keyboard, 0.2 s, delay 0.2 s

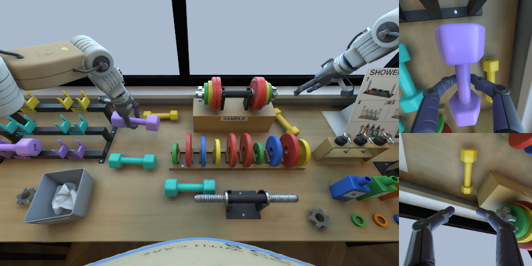R 394 398 503, -14 91 38, -94 0 -34, 41, tips 0 -29 146, 0 29 147. L -256 502 448, 2 98 19, 9 -19 98, 14, tips 0 13 145, 0 -18 147. Base. Head 0 52. Camera 597, 0 79 61, 100 0 0

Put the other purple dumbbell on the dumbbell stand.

R> a1 r1 s1 L> a23 r27 s34 i2 q1 x14
